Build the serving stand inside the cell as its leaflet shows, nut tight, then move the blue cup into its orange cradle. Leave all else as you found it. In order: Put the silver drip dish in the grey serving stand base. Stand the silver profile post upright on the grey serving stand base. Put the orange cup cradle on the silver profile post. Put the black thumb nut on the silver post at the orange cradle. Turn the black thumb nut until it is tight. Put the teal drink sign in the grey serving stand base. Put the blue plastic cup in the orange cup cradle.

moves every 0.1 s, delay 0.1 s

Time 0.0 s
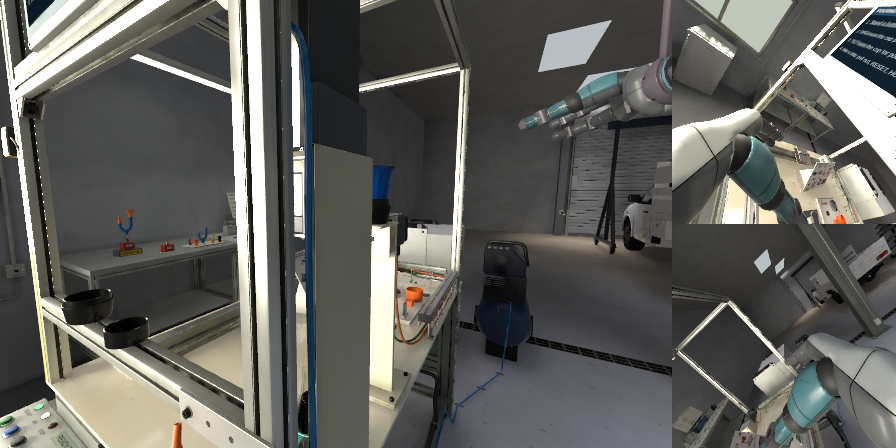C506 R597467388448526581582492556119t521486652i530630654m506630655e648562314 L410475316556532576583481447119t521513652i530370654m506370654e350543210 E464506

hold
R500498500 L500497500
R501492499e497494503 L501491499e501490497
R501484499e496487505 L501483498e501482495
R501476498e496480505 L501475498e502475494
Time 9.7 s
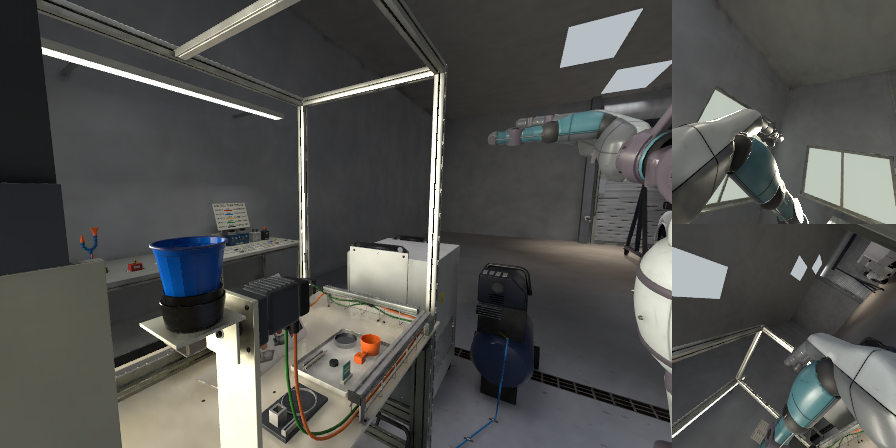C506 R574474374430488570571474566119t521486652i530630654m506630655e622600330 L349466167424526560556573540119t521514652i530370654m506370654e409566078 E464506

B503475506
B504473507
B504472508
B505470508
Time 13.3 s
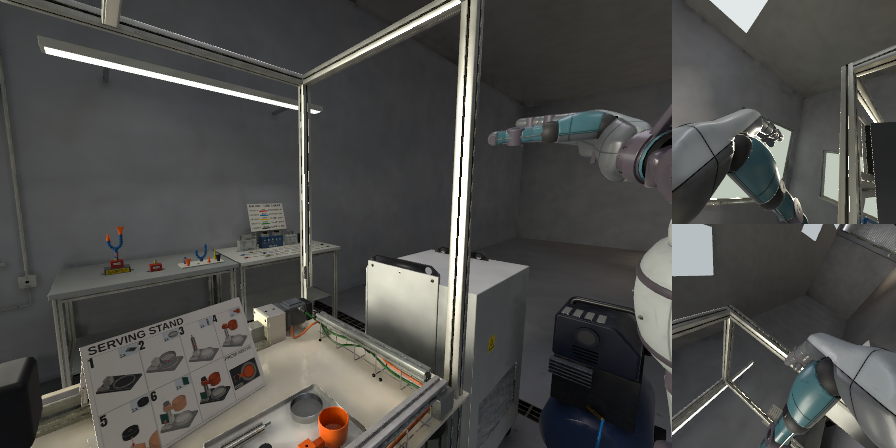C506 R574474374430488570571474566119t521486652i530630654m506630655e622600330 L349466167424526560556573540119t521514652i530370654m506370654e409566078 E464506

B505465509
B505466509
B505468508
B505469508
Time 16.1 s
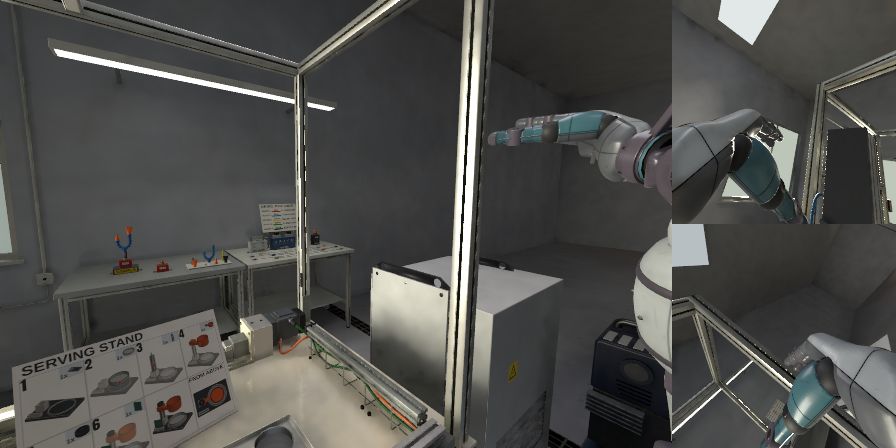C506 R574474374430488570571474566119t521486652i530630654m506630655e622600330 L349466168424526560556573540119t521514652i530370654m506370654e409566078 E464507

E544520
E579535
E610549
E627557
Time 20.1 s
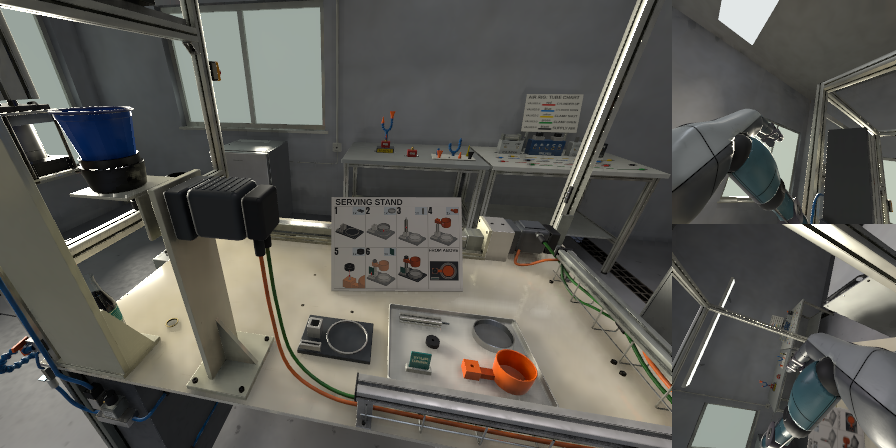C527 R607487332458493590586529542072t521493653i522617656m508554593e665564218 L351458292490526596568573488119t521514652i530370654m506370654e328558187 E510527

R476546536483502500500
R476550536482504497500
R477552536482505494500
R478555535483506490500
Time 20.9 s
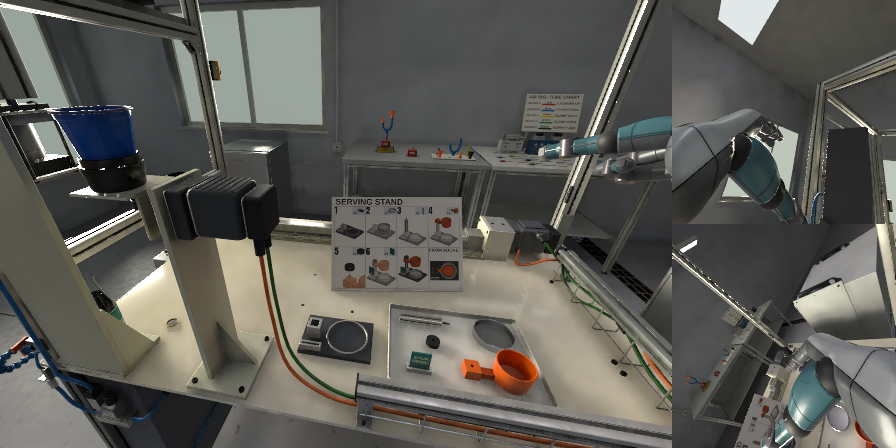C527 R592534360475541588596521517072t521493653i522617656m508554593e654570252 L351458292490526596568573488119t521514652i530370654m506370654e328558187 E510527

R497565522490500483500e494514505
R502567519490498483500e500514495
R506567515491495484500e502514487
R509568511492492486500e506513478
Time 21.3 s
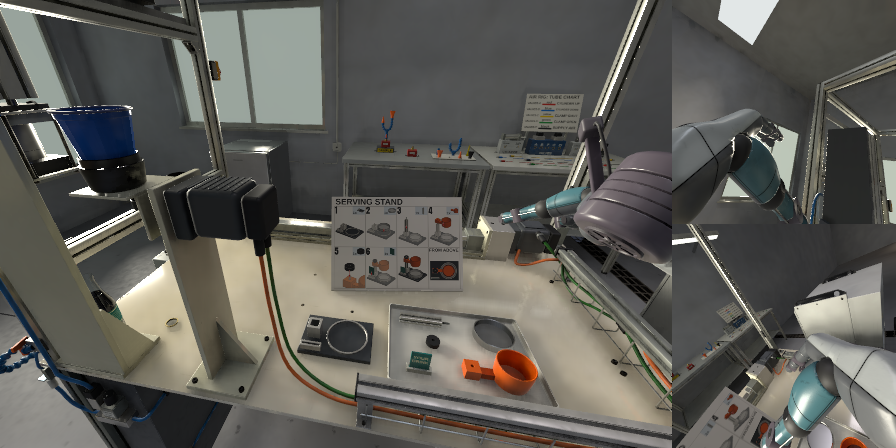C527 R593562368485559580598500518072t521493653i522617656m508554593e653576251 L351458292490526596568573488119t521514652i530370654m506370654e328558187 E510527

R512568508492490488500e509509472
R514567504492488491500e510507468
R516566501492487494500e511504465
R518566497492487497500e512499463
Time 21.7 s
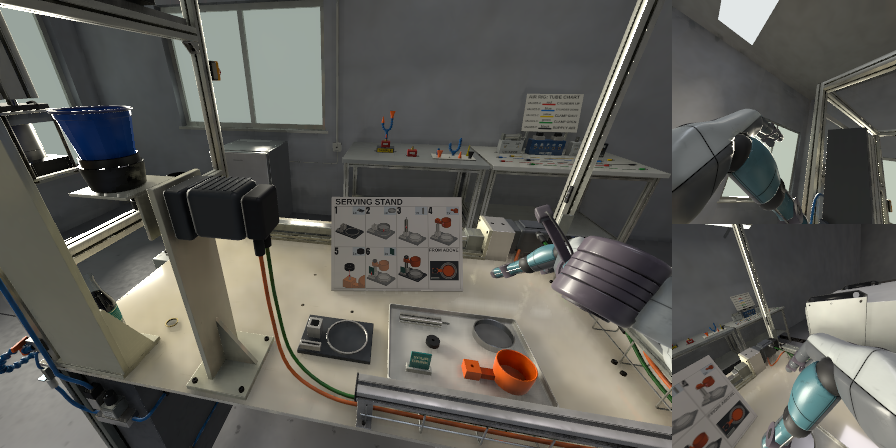C527 R598591370483570569593489534072t521493653i522617656m508554593e656579240 L351458292490526596568573488119t521514652i530370654m506370654e328558187 E510527

R519563494492487500500
R519559491492487503500
R518554489493488505500
R515542489495490505500
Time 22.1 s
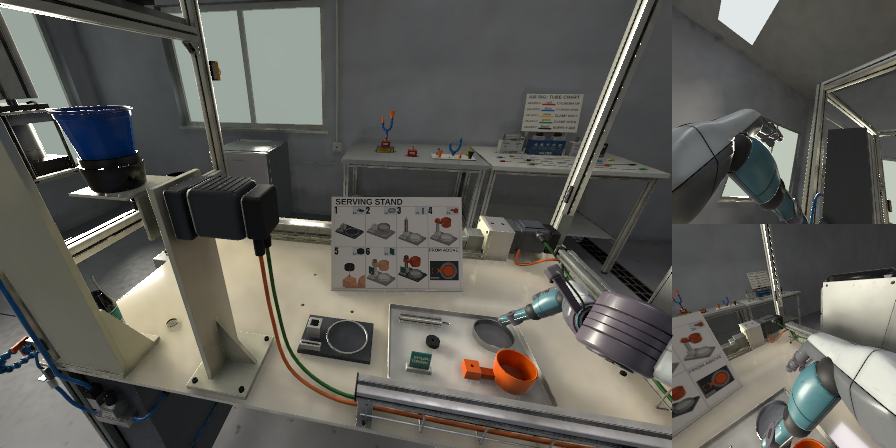C527 R604616367471577556586495551072t521493653i522617656m508554593e660578226 L351458292490526596568573488119t521514652i530370654m506370654e328558187 E510527

R511529492497493504500e505492482
R507515496
R503505498
R500501499500500501500
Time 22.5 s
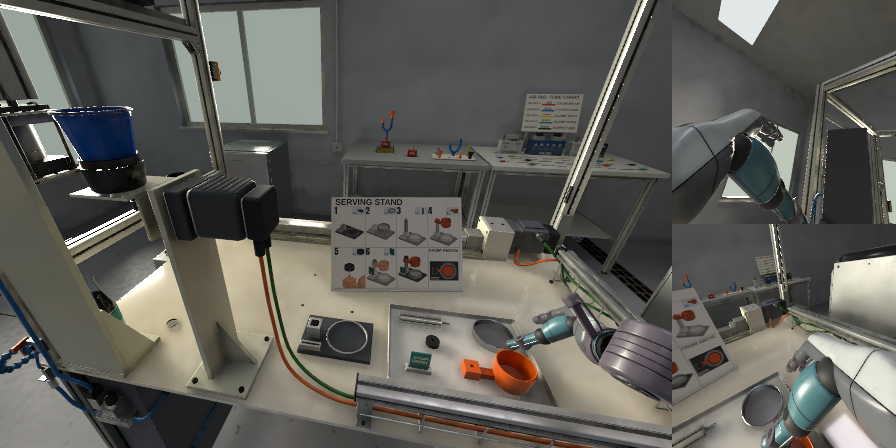C527 R607625364465578552582499557072t521493653i522617656m508554593e662576221 L351458292490526596568573488119t521514652i530370654m506370654e328558187 E510527

hold
hold
R500501502
R499504505500501500500
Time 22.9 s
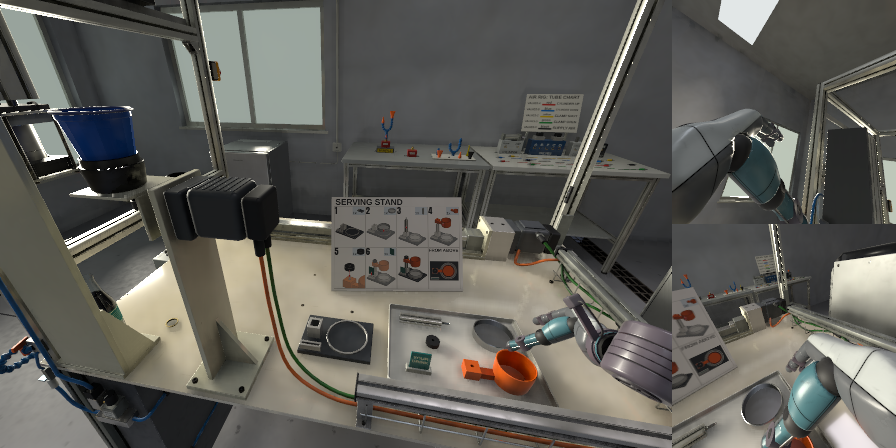C527 R607625364464578552582500557072t521493653i522617656m508554593e662577221 L351458292490526596568573488119t521514652i530370654m506370654e328558187 E510527

R497510510499503500500
R496515516499505500500
R495519519500505500500
R493522520500504500500
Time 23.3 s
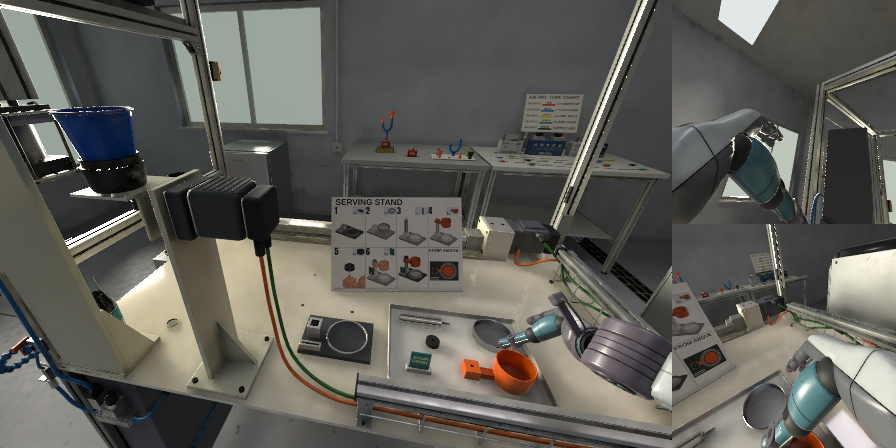C527 R606631370467578553585501552072t521493653i522617656m508554593e658583228 L351458292490526596568573488119t521514652i530370654m506370654e328558187 E510527

R492523518500503500500
R492522516e490516517
R492519514e491512515
R493516512
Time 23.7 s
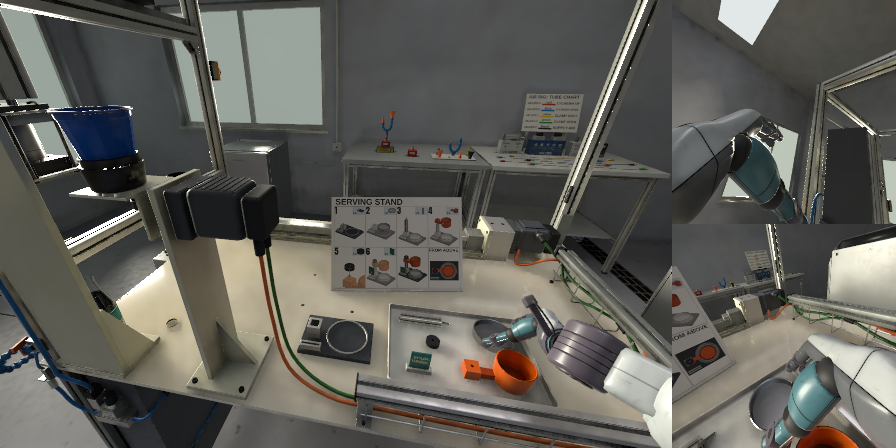C527 R603639377468578554587501550072t521493653i522617656m508554593e654590235 L351458292490526596568573488119t521514652i530370654m506370654e328558187 E510527

R495513509
R496509505
R498504503
hold
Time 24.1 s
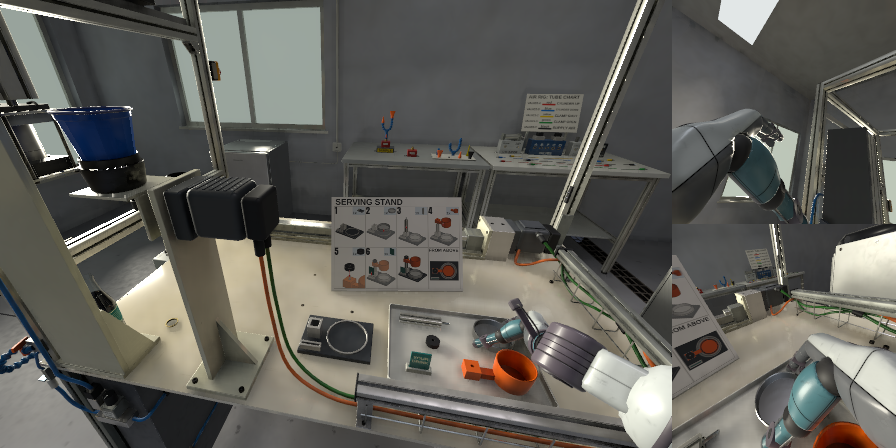C527 R601644380468578554587501550072t521493653i522617656m508554593e652593237 L351458292490526596568573488119t521514652i530370654m506370654e328558187 E510527

hold
Rt500501500i500506498
Rt500504500i500503498
Rt500505500i500502498
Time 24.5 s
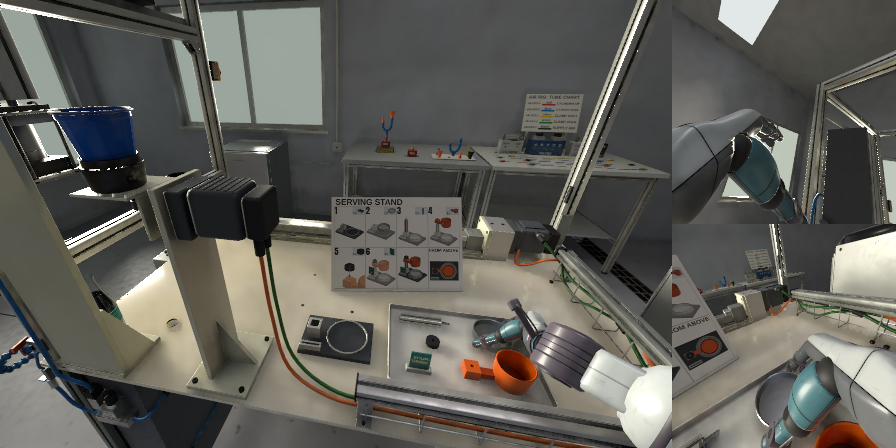C527 R601644380468578554587501550071t522494653i522617656m508554593e652593238 L351458292490526596568573488119t521514652i530370654m506370654e328558187 E510527

Rt500505500
Rt500505500
Rt500505500i500498499
Rt500505500i500494500
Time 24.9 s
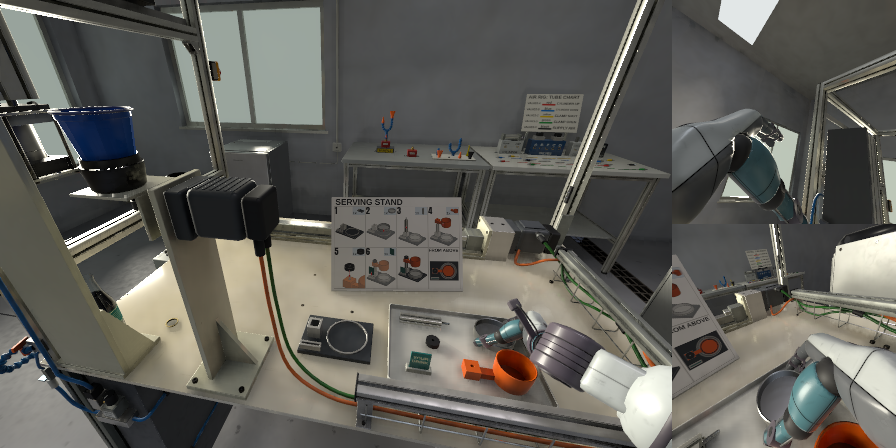C527 R601644380468578554587501550065t522501653i522618654m508554593e652593238 L351458292490526596568573488119t521514652i530370654m506370654e328558187 E510527

Rt500505500i500493500
Rt500501500i500498500
Rt500507501i500493501m500500498
Rt500512501i500488502m500499496
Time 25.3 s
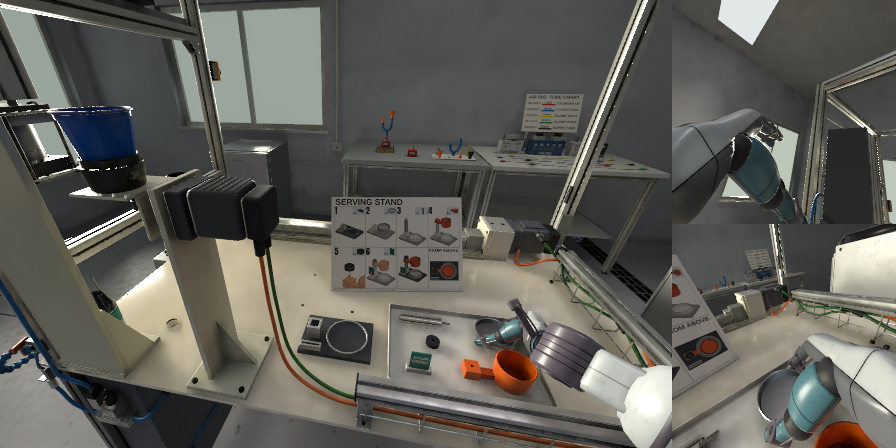C527 R601644380468578554587501550061t521503653i522614654m508554593e652593238 L351458292490526596568573488119t521514652i530370654m506370654e328558187 E510527

Rt501516500i501484501
Rm500500496
Rm501500496
Rm501500496
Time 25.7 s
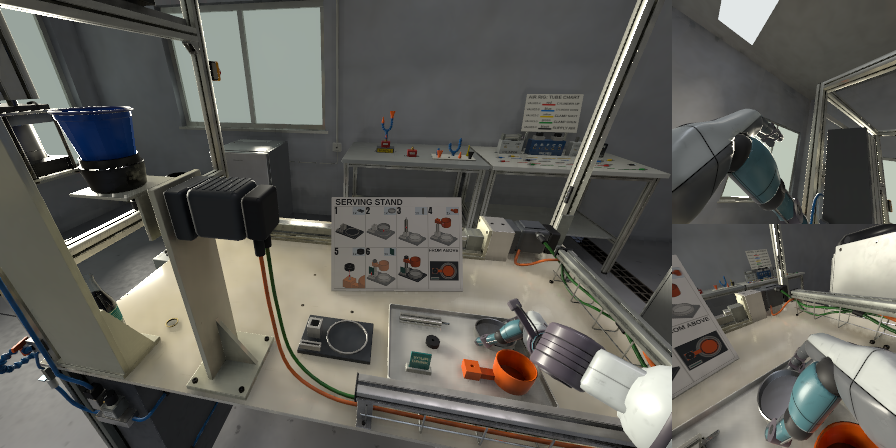C527 R601644380468578554587500550059t521504653i522613655m508554587e652593238 L351458292490526596568573488119t521514652i530370654m506370654e328558187 E510527

Rm500500496
hold
Rm500500496
R500497500
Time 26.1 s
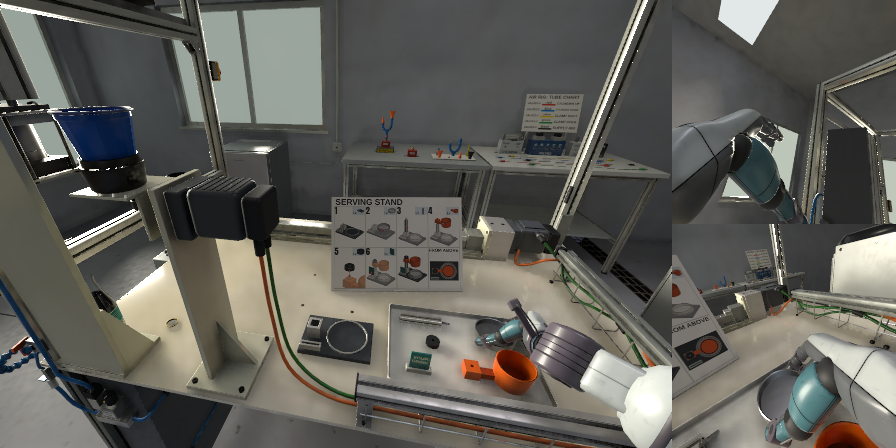C527 R601644380468578554587500550059t522504653i522613655m509554583e652593238 L351458292490526596568573488119t521514652i530370654m506370654e328558187 E510527

R500491500t500515501m500501497
R497482500
R492473500
R482469499m500501498e500493510
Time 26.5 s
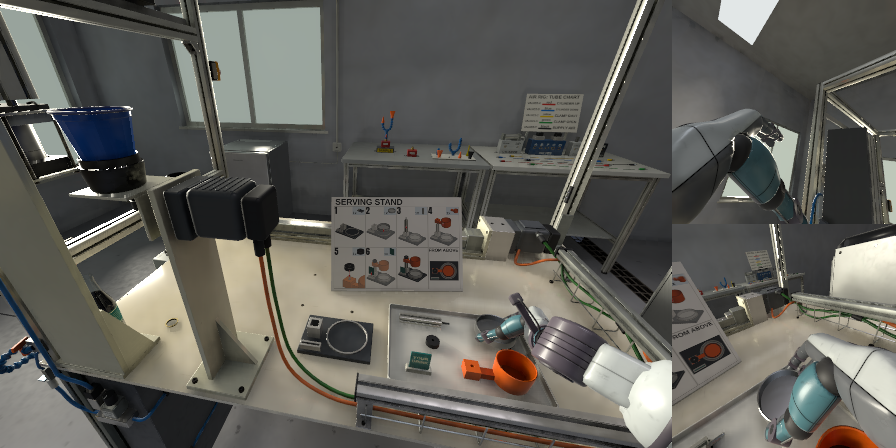C527 R600637380468578554587500550060t521504653i522613655m509555580e652592238 L351458292490526596568573488119t521514652i530370654m506370654e328558187 E510527

R470469499e496496516
R459473499500498499500e492501521
R451478500499496499500e488505525
R447486500498492499500e487506525
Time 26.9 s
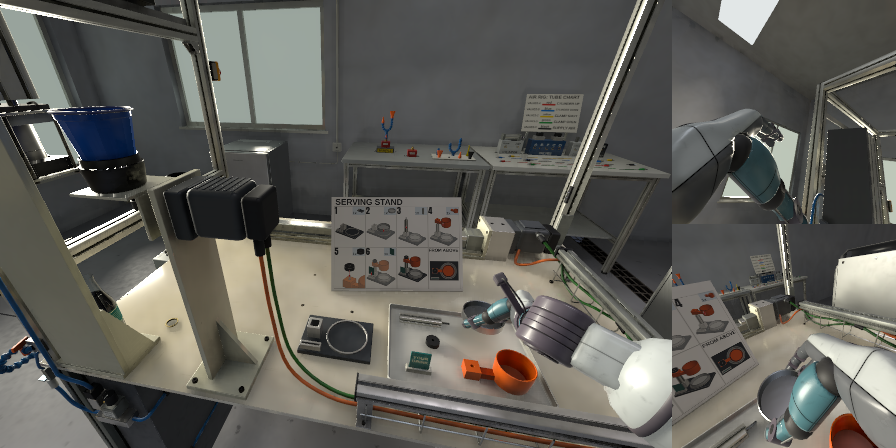C527 R584626379468578553585500552060t521504653i522613655m509556578e649591246 L351458292490526596568573488119t521514652i530370654m506370654e328558187 E510527

R446491501499488498500e487505524
R446496500498485498500e488504522
R446498499498483498500e487504522
R445498500498483498500e486503522
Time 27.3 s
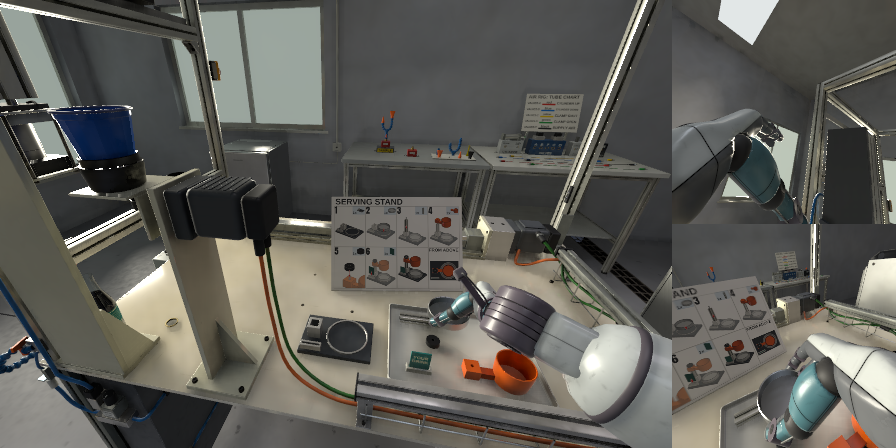C527 R561623379461581544574499568060t521504653i522613655m509556578e644593256 L351458292490526596568573488119t521514652i530370654m506370654e328558187 E510527

R444499500498483498500e484503524
R445499500498482497500e483502525
R445500499498482497500t502515500i500486501e483502526
R445499500499483498500e481500527
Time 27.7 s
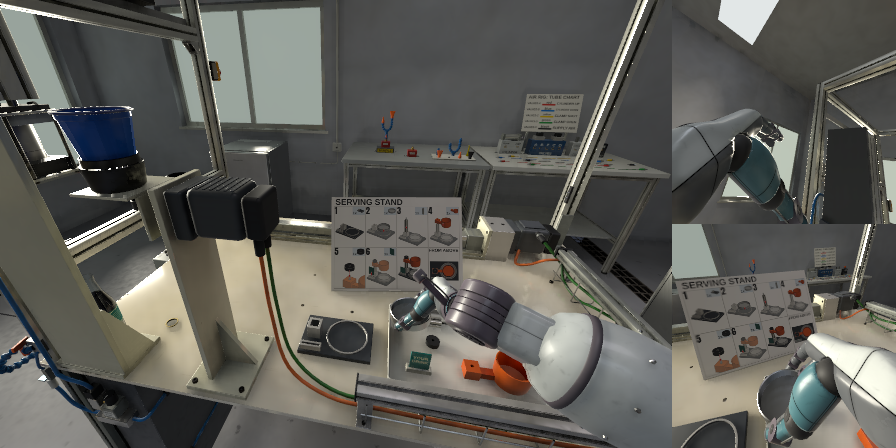C527 R538624378455584531555498584060t521504653i522613655m509556578e636595266 L351458292490526596568573488119t521514652i530370654m506370654e328558187 E510527

R445499500498483498500e479499528
R446498500498483498500e478499528
R449499500498484498500e477499527
R459499500499487499500e481498522
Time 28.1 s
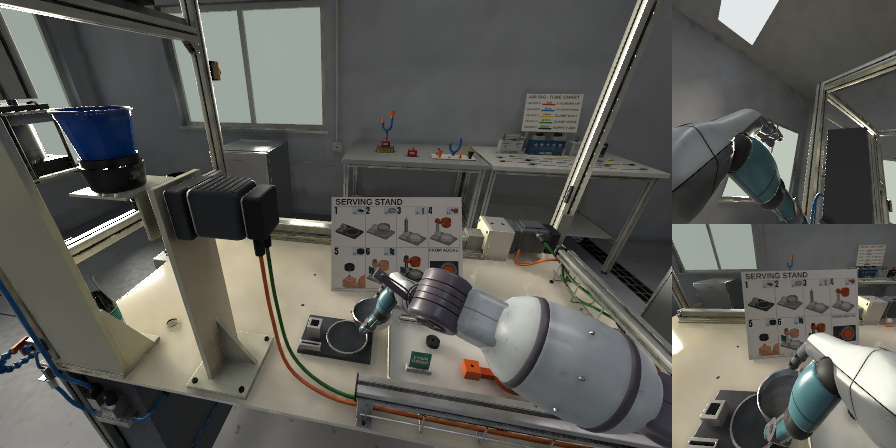C527 R515624378452586517533499594060t522504653i521614655m509556578e627594278 L351458292490526596568573488119t521514652i530370654m506370654e328558187 E510527

R471498501499491499500
R485500500499495500500
R494500500
hold
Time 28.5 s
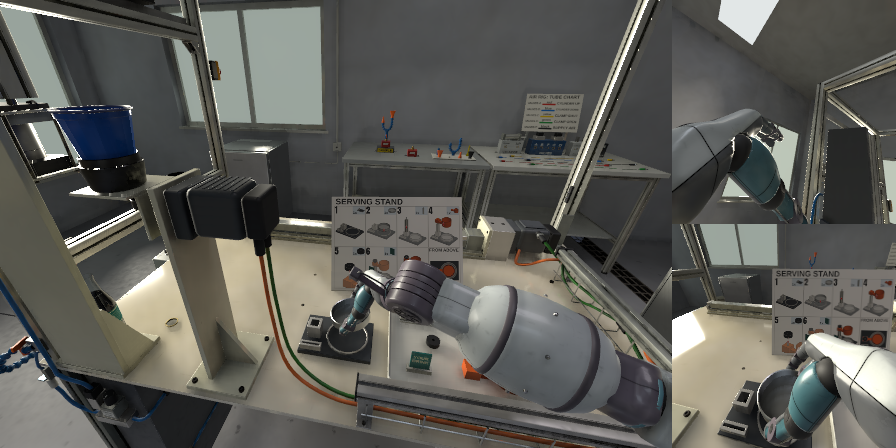C527 R507624377452587512525501597060t522504653i521614655m509556578e623594283 L351458292490526596568573488119t521514652i530370654m506370654e328558187 E510527

hold
hold
R500506500500500499500t500514500i502485501
R500513500
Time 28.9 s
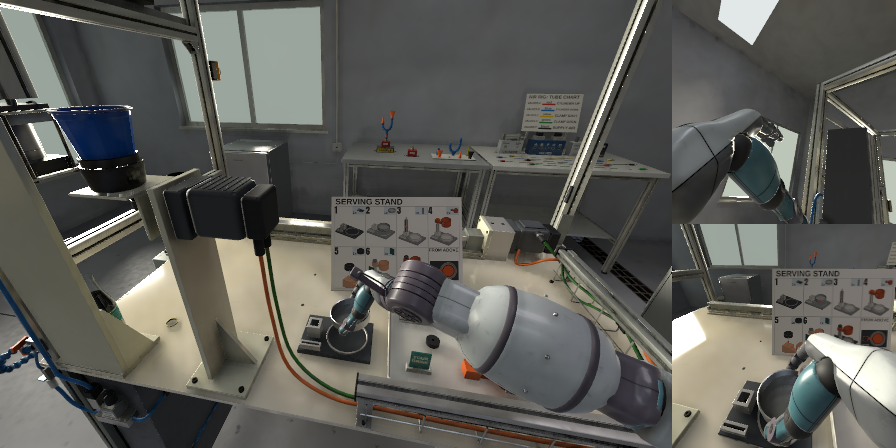C527 R507624378452587512525500597060t522504653i521614655m509556578e623594283 L351458292490526596568573488119t521514652i530370654m506370654e328558187 E510527

R500523500500501499500
R500528500500501499500e497510496
R500526500
R500520500500500499500
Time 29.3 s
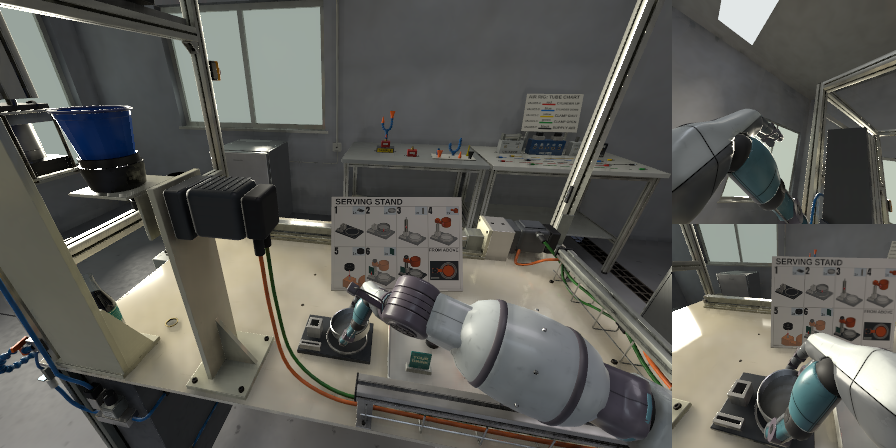C527 R507634378453588512525500597060t521504653i522614655m509556578e621598281 L351458292490526596568573488119t521514652i530370654m506370654e328558187 E510527

R499514500
R498507500
R497503501
R496502501
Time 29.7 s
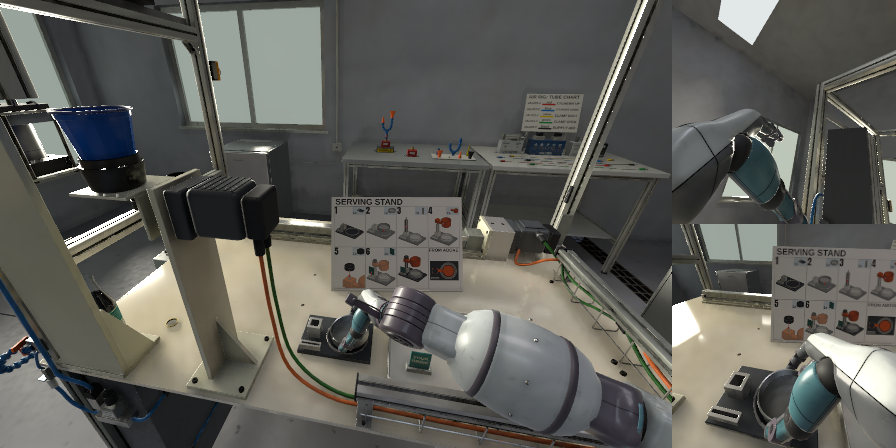C527 R506639378454588512525500597060t521504653i522614655m509556578e620600281 L351458292490526596568573488119t521514652i530370654m506370654e328558187 E510527

R497502501501501502500
R498503500501501504500
R501504500502500507500
R503503500502500508500
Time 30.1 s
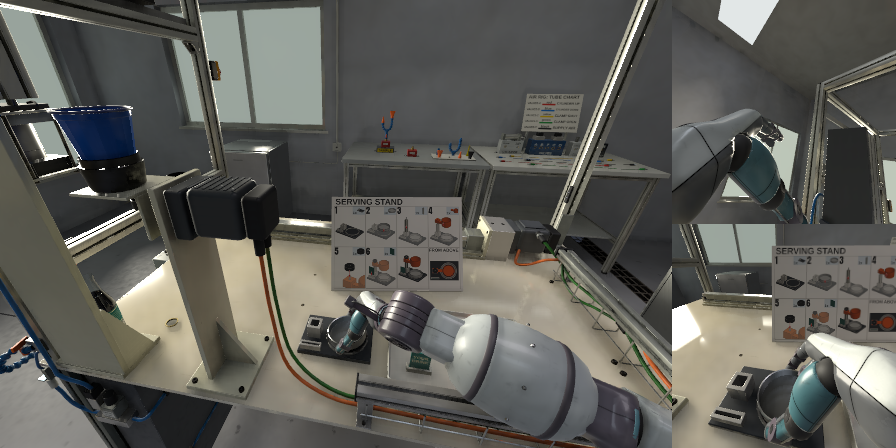C527 R505640378449585514526500597060t521504653i522614655m509556578e620603279 L351458292490526596568573488119t521514652i530370654m506370654e328558187 E510527

R504503499502500507500
R502502499502500505500
R502501500501500503500
hold
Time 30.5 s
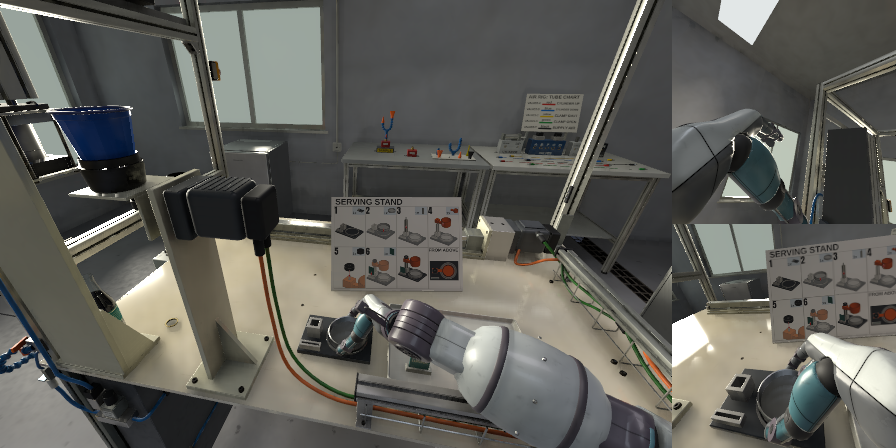C527 R506641378443581515525500597060t521504653i522614655m509556578e622606275 L351458292490526596568573488119t521514652i530370654m506370654e328558187 E510527

R500500500
hold
hold
hold
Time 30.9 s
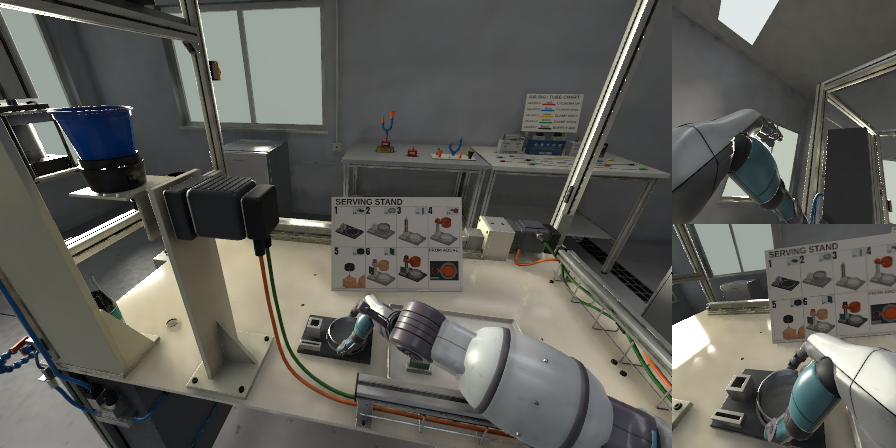C527 R506641378443581515526500597060t521504653i522614655m509556578e622606275 L351458292490526596568573488119t521514652i530370654m506370654e328558187 E510527

Rt500507501i500492501
Rt501500500i500499500
Rt500499500i500501500
hold
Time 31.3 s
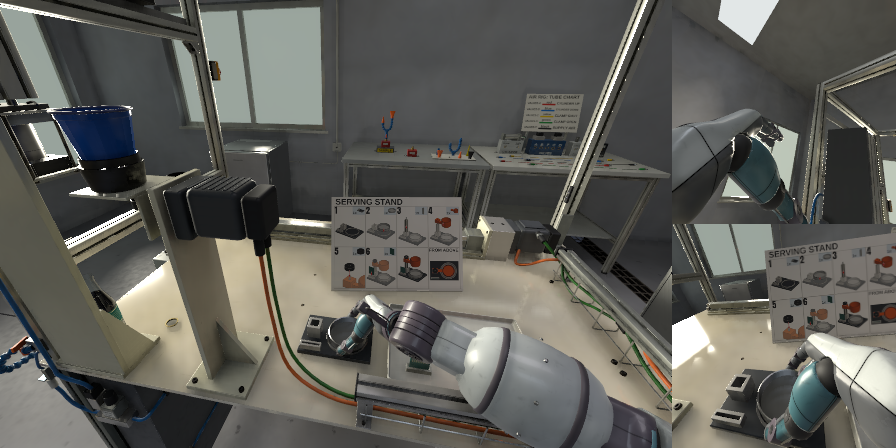C527 R506641378443581515525500597062t521503653i522615655m509556578e622606275 L351458292490526596568573488119t521514652i530370654m506370654e328558187 E510527

Rt500499500i500501500
Ri500501500
Rt500495500i500505500m500500501
Rt500491500i500508500m500499507
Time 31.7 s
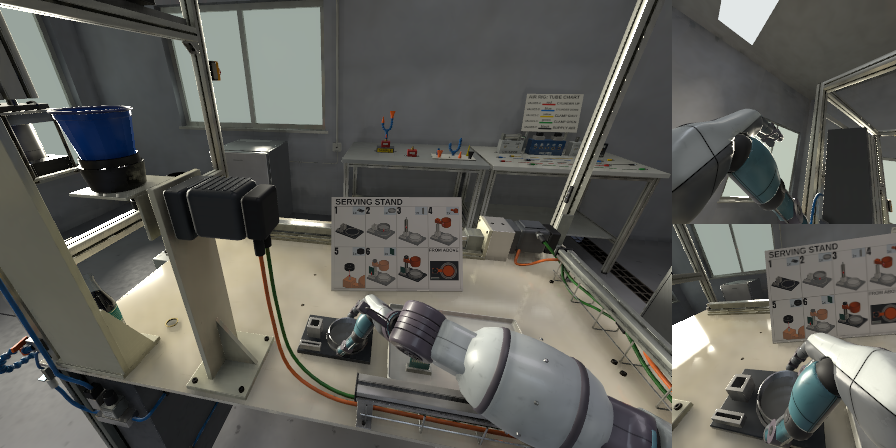C527 R506641378443581515525500597066t521500653i522618655m509556578e622606275 L351458292490526596568573488119t521514652i530370654m506370654e328558187 E510527

Ri500506500m500498509
Ri500501500m500498509
Rm500500507
Rm500501505
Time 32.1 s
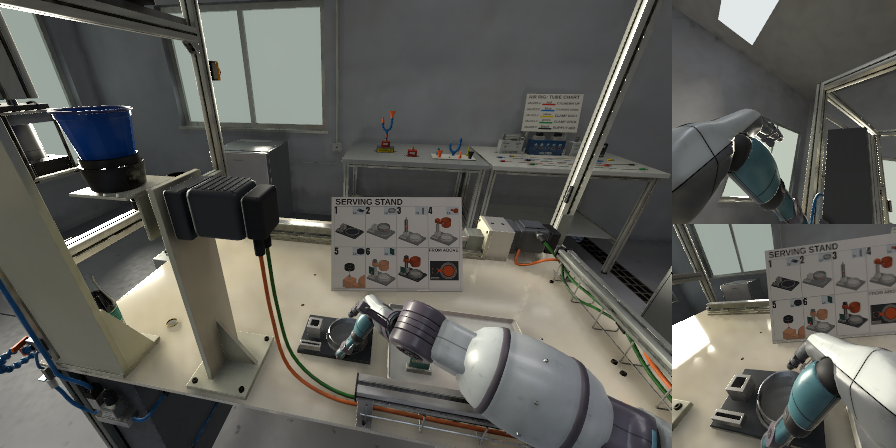C527 R506641378443581515525500597075t521493653i522623655m509553589e622606275 L351458292490526596568573488119t521514652i530370654m506370654e328558187 E510527

Rm500501503
hold
Rm500500501
R500497500t500504500i500496500e502495502
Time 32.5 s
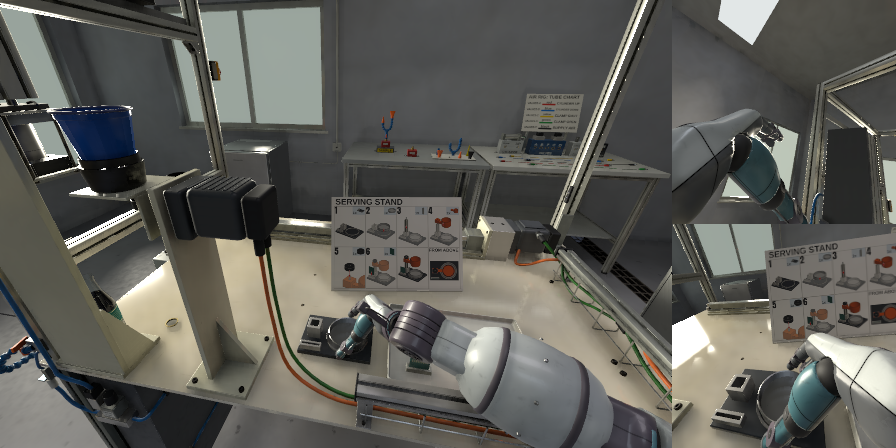C527 R506641378443581515525500597076t521493653i522623655m509554592e622606275 L351458292490526596568573488119t521514652i530370654m506370654e328558187 E510527

R501490500t500508500i500493500
R506481499t500510500i500491500
R514474497t500510500i500491500
R525472496t500510500i500490500
